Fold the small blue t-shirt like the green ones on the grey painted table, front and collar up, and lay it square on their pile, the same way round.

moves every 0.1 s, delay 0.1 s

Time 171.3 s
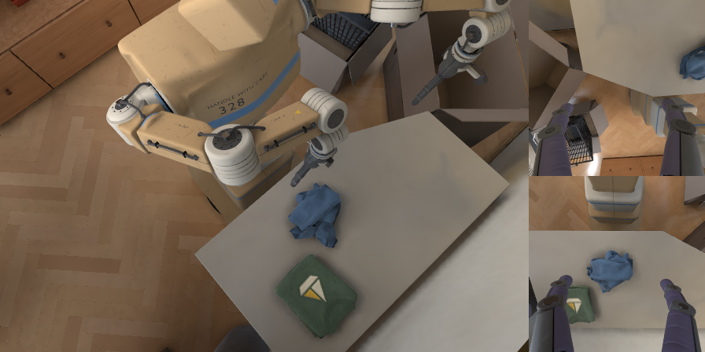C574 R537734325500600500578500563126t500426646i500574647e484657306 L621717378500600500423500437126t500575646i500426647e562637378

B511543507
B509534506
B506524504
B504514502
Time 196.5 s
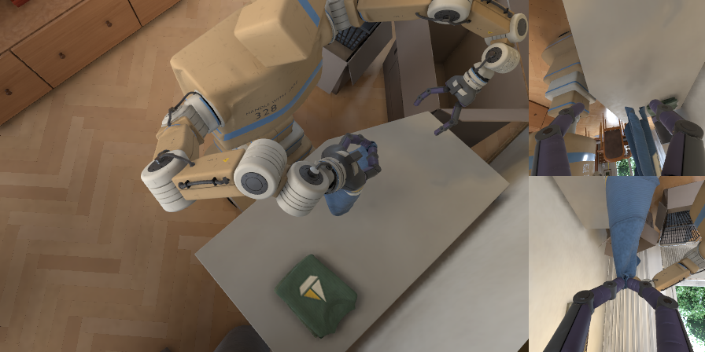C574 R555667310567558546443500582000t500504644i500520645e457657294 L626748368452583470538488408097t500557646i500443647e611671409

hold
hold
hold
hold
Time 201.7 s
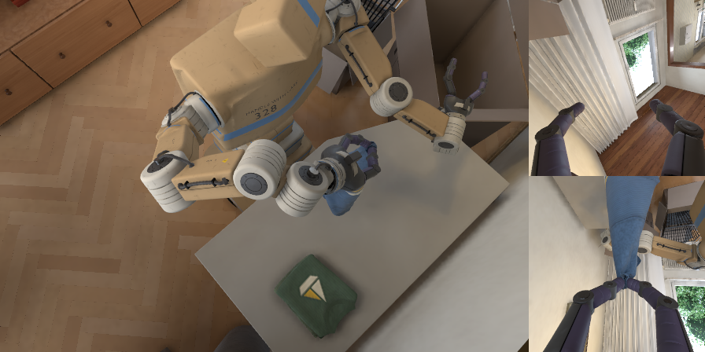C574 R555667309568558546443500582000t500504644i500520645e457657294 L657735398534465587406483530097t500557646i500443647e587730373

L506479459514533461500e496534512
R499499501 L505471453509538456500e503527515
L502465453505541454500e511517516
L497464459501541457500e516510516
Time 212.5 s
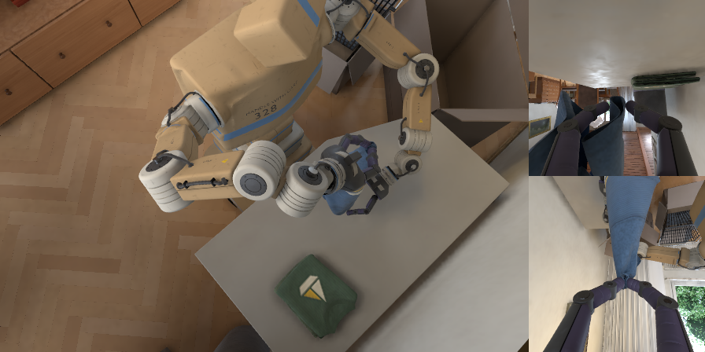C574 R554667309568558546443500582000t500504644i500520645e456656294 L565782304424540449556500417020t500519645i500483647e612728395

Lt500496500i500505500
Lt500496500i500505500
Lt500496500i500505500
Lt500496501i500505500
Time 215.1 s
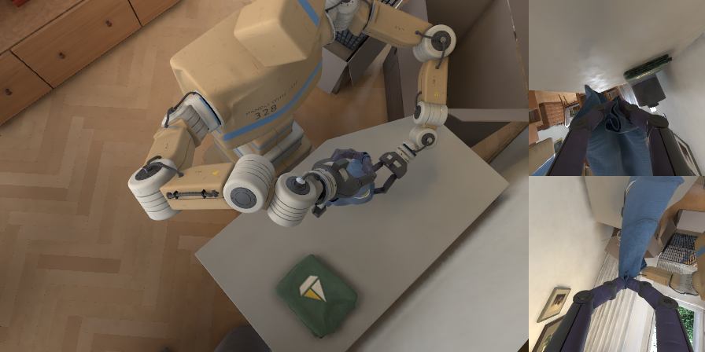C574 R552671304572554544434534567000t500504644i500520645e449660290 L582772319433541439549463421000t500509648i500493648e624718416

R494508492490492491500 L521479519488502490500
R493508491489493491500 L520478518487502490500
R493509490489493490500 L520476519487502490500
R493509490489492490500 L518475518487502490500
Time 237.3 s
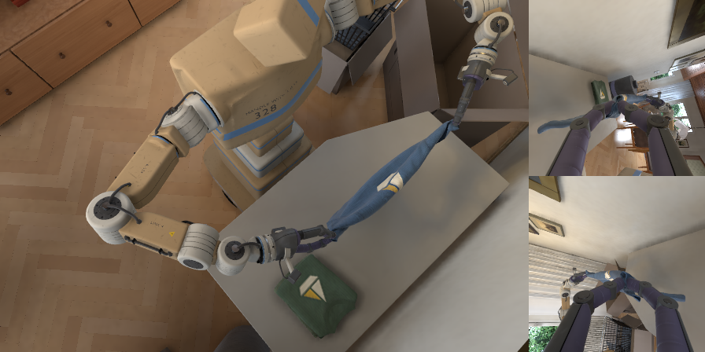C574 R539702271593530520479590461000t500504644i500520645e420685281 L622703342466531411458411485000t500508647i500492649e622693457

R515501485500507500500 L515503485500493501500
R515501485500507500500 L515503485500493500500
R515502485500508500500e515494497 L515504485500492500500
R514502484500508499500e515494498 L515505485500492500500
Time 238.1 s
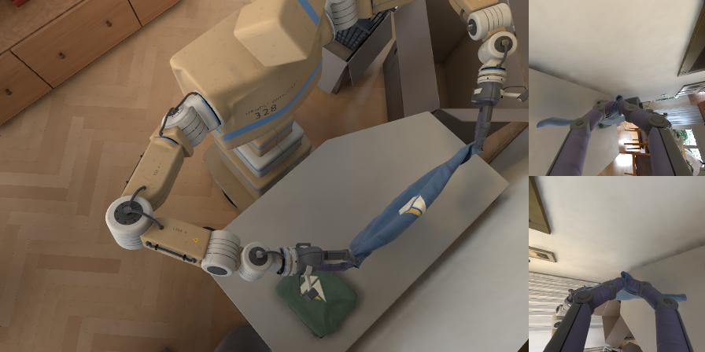C574 R552705256595530499471590468000t500504644i500520645e431682278 L636708328485530406464410476000t500508647i500492649e624692448

R513506485501506499500 L514507485499493501500
R513507485501506499500 L514508485500494501500
R513508485501505499500 L513509486500495501500
R513509485501506499500 L513510486499494501500
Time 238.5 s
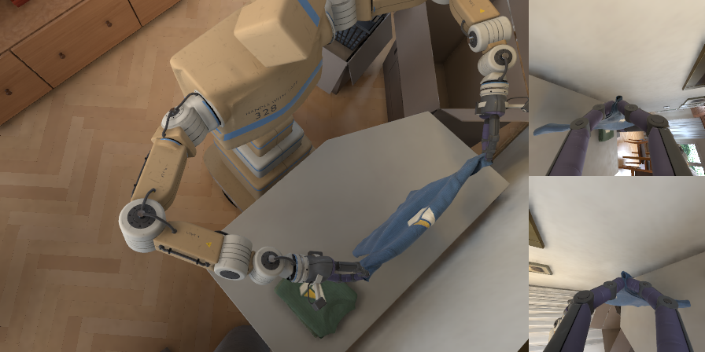C574 R558709249595529492470591472000t500504644i500520645e437684276 L642711321493530405468409474000t500508647i500492649e625693442

R512510486501506499500 L513511487499494501500
R511511487501506499500 L512511487499494501500e502503482
R510513487501505499500 L511511488499495501500e501502484
R508511490501504499500 L508509490499496501500e501504487
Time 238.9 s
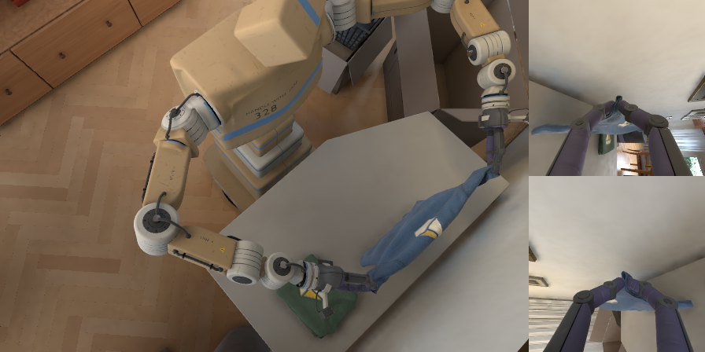C574 R563714243595528485469592476000t500504644i500520645e443686275 L648717315500529404472408472000t500508647i500492649e625694436

R505508493501504499500 L504507493499497501500
R502503498 L502502498499497500500
hold
hold
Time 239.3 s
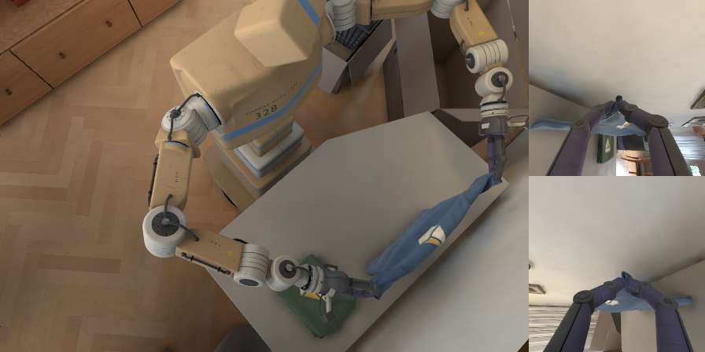C574 R565717241594528482469592478000t500504644i500520645e445688274 L649719313503528404473408472000t500508647i500492649e626695434

hold
L499499500
hold
hold
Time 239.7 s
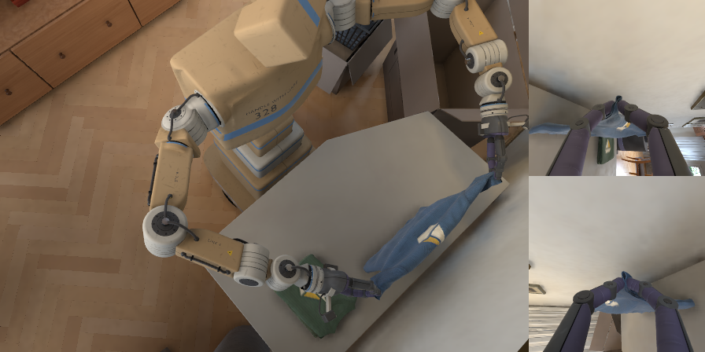C574 R565717241594528482469592478000t500504644i500520645e445688274 L649719313503528404473408472000t500508647i500492649e626696434

hold
hold
hold
hold
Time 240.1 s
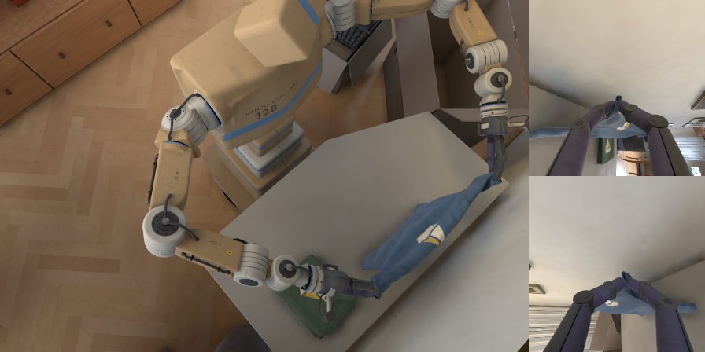C574 R565717241594528482468592478000t500504644i500520645e445688274 L649719313503528404473408472000t500508647i500492649e626696434

hold
hold
hold
hold
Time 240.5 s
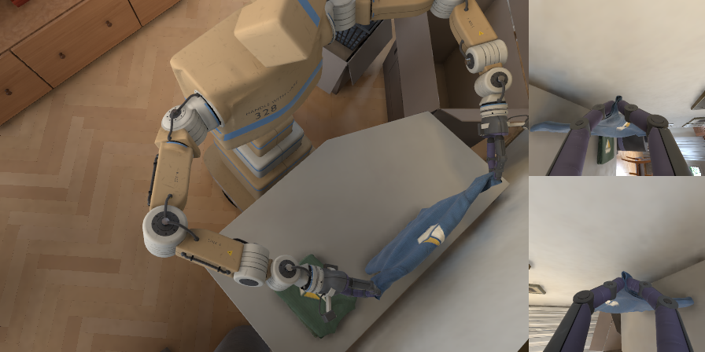C574 R565717241594528482469592478000t500504644i500520645e445688274 L649719313503528404473408472000t500508647i500492649e626696434

hold
hold
hold
hold
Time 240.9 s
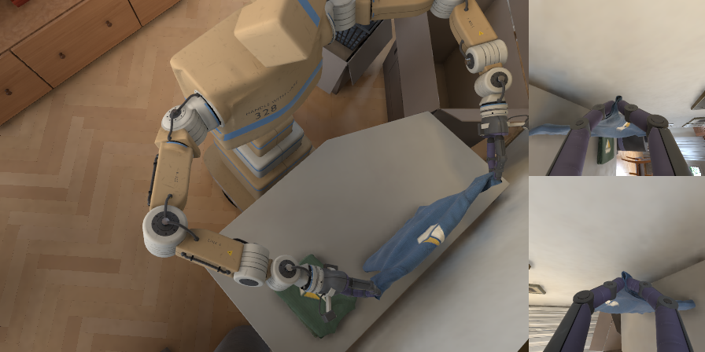C574 R565717241594528482469592478000t500504644i500520645e445688274 L649719313503528404473408472000t500508647i500492649e626696434

hold
hold
hold
hold
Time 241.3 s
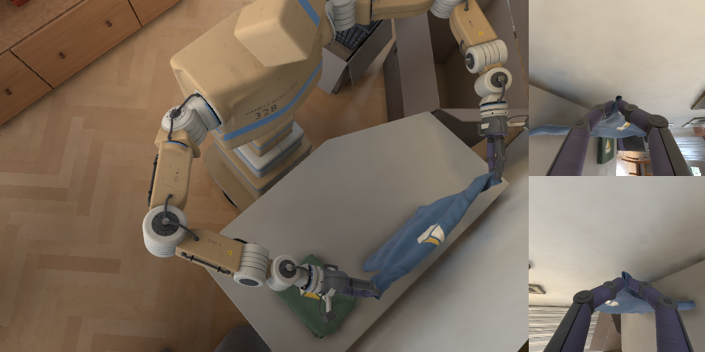C574 R565717241594528482469592478000t500504644i500520645e445688274 L649719313503528404473408472000t500508647i500492649e626696434

hold
hold
hold
hold
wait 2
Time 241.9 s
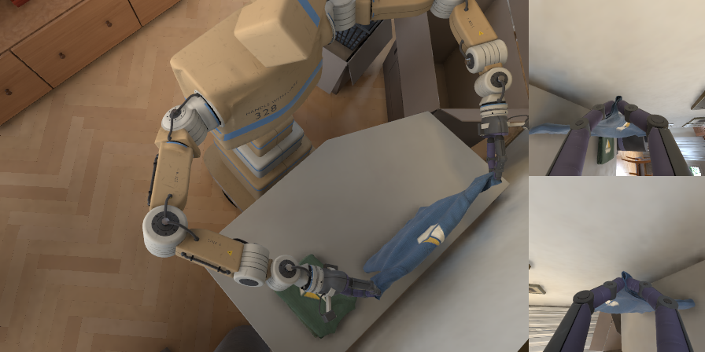C574 R565717241594528482469592478000t500504644i500520645e445688274 L649719313503528404473408472000t500508647i500492649e626696434

hold
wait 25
R495500504499498501500 L495499505501503499500
R490502509499496501500 L490501510502505499500
R484505515499495501500 L485504516502505498500
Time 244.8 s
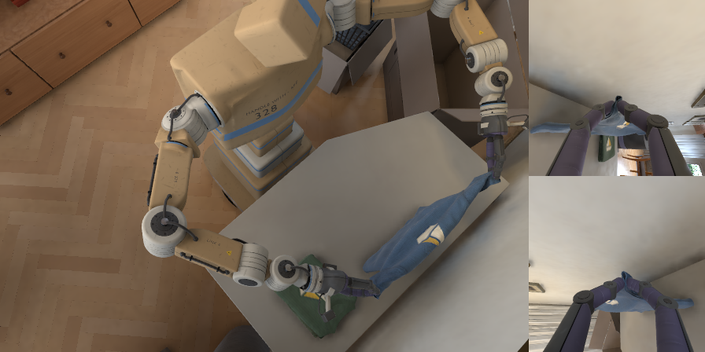C574 R563717242595529484468592476000t500504644i500520645e444688274 L648720315500529404472408472000t500507646i500492649e626695436

R480507519498495502500 L482506520501505498500
R480509521498494502500 L481508522501506498500
R481511521498494502500 L481511521502507498500
R482515519498493502500 L483514519502507498500
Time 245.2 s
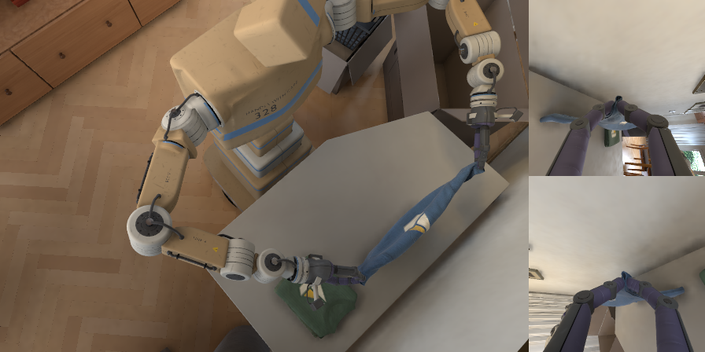C574 R555722251595531491468590471000t500504644i500520645e435689275 L640724323494531405466410473000t500507646i500492649e625697444

R483518517499493502500 L484517518502507498500
R484520516499493502500 L484519518502507498500
R484519516498494502500 L484520517502506499500
R485519516498495502500 L485521517502505499500
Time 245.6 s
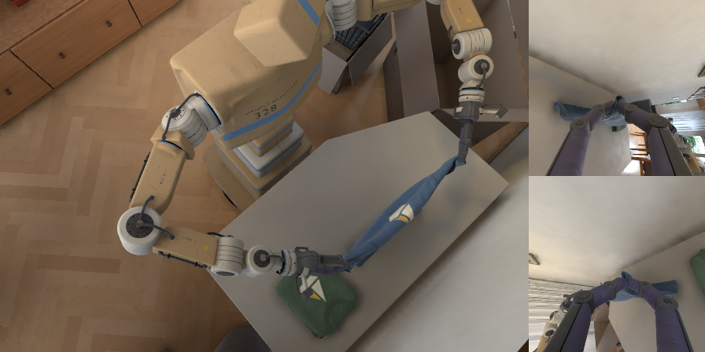C574 R549730258594533499468589466000t500504644i500520645e430693275 L634732331486534407462411474000t500507646i500492649e625700450

R485521516499495502500e491517499 L486521517502505499500
R485521516499495502500 L486521516501505498500
R485520516499495501500 L485521515501505498500
R485520516499495501500 L485520516501505499500
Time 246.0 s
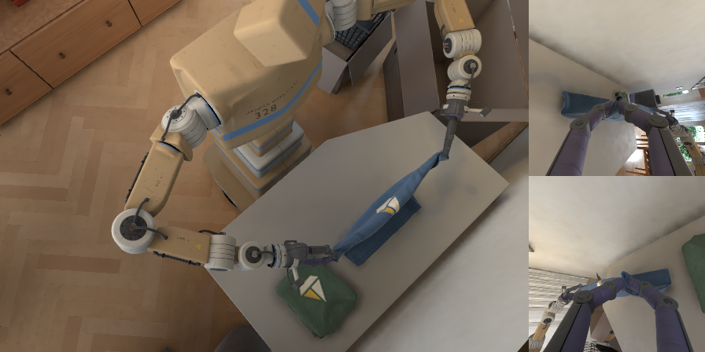C574 R543739265593536504468587463000t500504644i500520645e424699276 L628742337481536409458413475000t500507646i500492649e624704455

R485521516499495501500 L485521516502505499500
R486521515499495502500 L486521516502505499500
R486521515499495502500 L486521516501505499500
R485520516499495501500e492513501 L486520517501505499500
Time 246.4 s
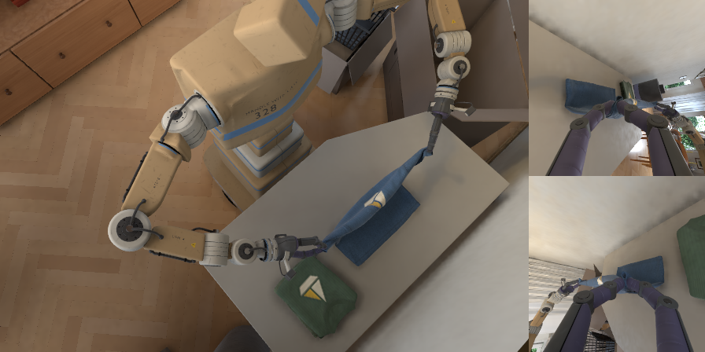C574 R538749272592538510469586459000t500504644i500520645e421702276 L623751344475538411455414476000t500507646i500492649e623707460

R484521516499496501500 L485521517501505499500
R485520516499496501500 L486520516501504499500
R485520516499496501500 L485520516501504499500
R485520516500496501500 L485519517501504500500
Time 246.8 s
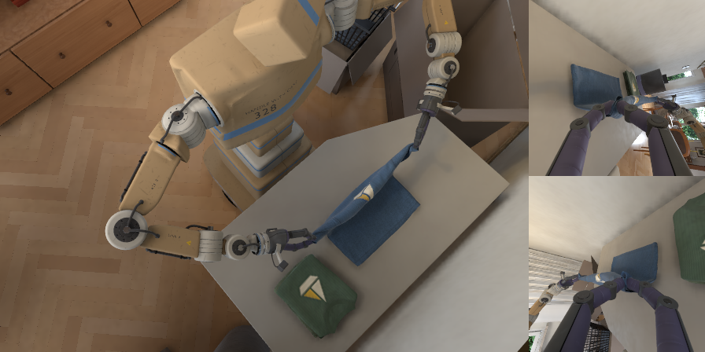C574 R532758279591539515470585456000t500504644i500520645e417707278 L617760351470540413452415478000t500507646i500492649e621709463

R485521516500496501500e493511503 L485520517501504500500
R485521516500496500500 L485520516501504500500
R484521516500496500500 L485521517501504500500
R485520516500496501500 L485520517500504500500
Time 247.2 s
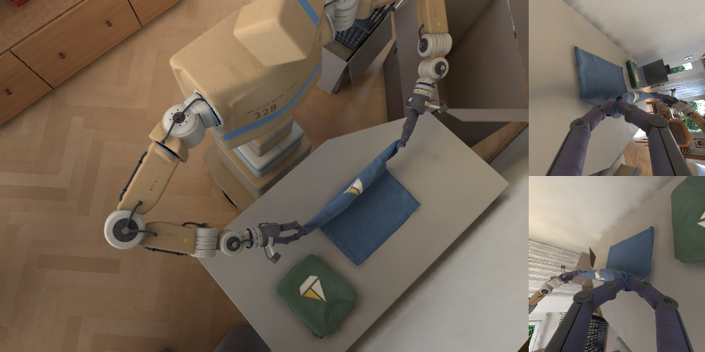C574 R526767285590540520472585455000t500504644i500520645e413711279 L611769358465541416451415479000t500507646i500492649e620712466

R485521516500496501500 L486520517500504500500
R485521516500496501500 L486521517501503499500
R484521516500496501500 L485521517501503499500
R485521517500497500500 L485520516501504500500
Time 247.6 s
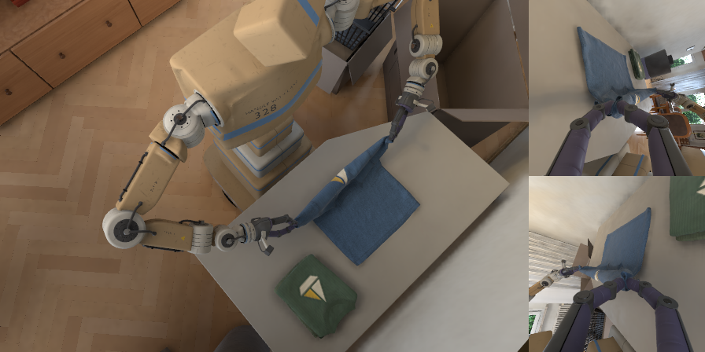C574 R520776292588541525473584453000t500504644i500520645e412714281 L605778365462542418450416481000t500507646i500492649e619714468

R485521517500497500500 L485520516500504500500
R485521516500496501500e497511503 L485520516500504500500
R485521516500496501500e496513504 L485521517501503500500e498508502
R485521516500497500500 L486520516501503500500
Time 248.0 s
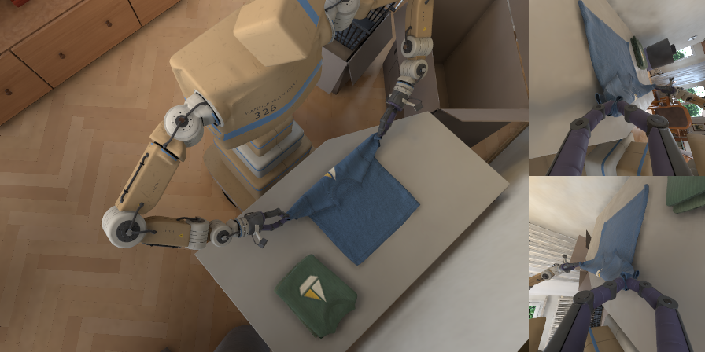C574 R514786299586542529475584452000t500504644i500520645e410719282 L599787372457542420449416483000t500507646i500492649e618716469

R485520515500497500500 L486520516501503500500
R488516512 L489515513500503499500
R492512510500498501500 L491511510
R495506506 L495506506500501500500
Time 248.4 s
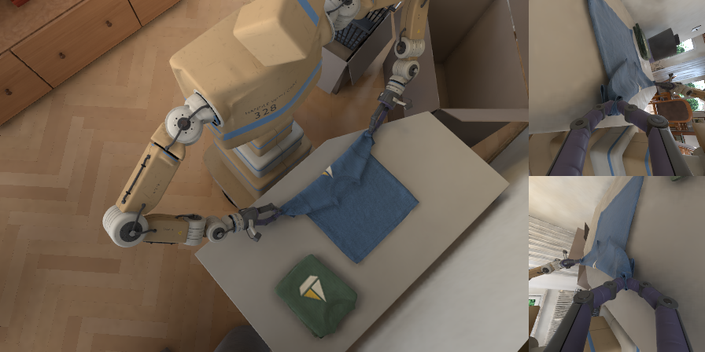C574 R510793304585542532477584451000t500504644i500520645e410722283 L595795378455543422448416485000t500507646i500492649e618719469

hold
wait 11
Rt500516489i500472487 Lt500476487i500537476
Rt500505495i500480492 Lt500486492i500525484
Rt500486501i500493499 Lt500504498i500502495
